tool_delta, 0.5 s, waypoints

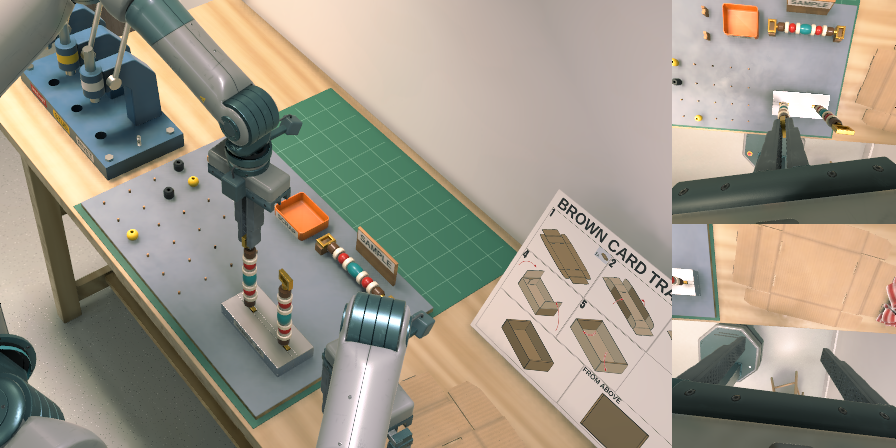R 97 1207 715, 0 100 0, 55 0 -84, 128. L -72 1254 1119, 0 100 0, 78 0 -63, 7. Base. Camera 1480, 4 74 68, 100 -5 0

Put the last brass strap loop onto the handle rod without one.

R500500500 L500500503500500500493 B500500500
